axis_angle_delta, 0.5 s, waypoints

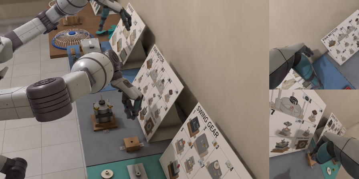R 766 -88 117, -8 -19 -98, 80 -59 6, 0, tips 21 51 153, 25 69 154, 9 56 79. L 709 397 321, 0 0 -100, -100 0 0, 119, tips 22 14 152, 30 -130 154, 6 -130 154. Camera 737 -1275 1004, 3 84 -54, 100 -5 -2

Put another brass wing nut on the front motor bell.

right position: -7.2 8.5 6.1; rotation: -0.19 0.25 0.95 1.2; thumb: 0.2 1.1 -0.4; index: 0.2 -1.2 -0.4; middle: 0.0 0.0 0.0
left position: 0.0 0.0 0.0
